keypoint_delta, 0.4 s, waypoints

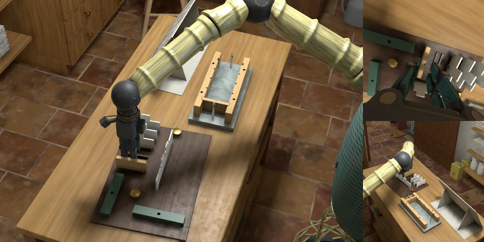R -136 1300 1141, 0 100 0, 21 0 98, 26. Camera 1415, 1 72 70, 100 -2 0

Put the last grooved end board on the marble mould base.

R500555500498500499498500499
